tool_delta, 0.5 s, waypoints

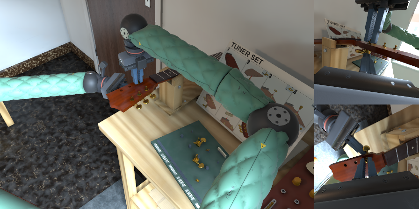R -75 692 813, 0 100 -1, 86 0 51, 9. L -86 746 818, 90 -17 -40, -41 0 -91, 0. Base. Camera 1719, -1 71 70, 100 1 0

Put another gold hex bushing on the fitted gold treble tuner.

R500499503501500593491 L503500501500502500500 B500500500
